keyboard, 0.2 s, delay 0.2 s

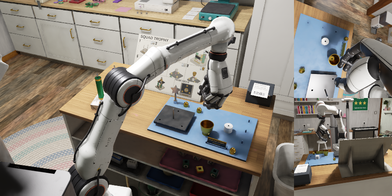R 210 671 898, -43 84 33, 47 52 -71, 30, tips 21 41 177, 33 92 178, 9 92 178, -14 57 94, -30 55 84. Base. Camera 1650, -3 59 80, 100 5 0

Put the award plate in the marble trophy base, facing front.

> d7 f5 s14 k3 e8 l1 x1
